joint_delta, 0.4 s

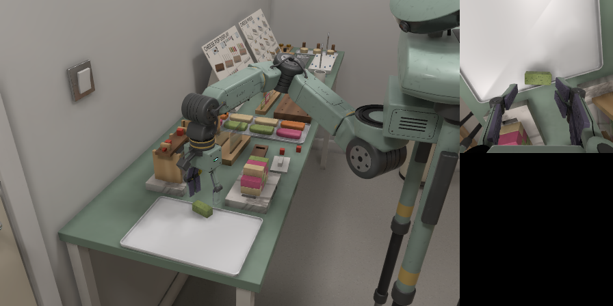R joints 40 109 -83 113 -70 89 3, 639 141 63, -1 0 -100, 94 -33 -1, 69. Torso joints 618. Base. Camera 287 972 694, 28 -83 -49, -95 -32 0

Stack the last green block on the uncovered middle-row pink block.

R486498488492489490516500 B500500500
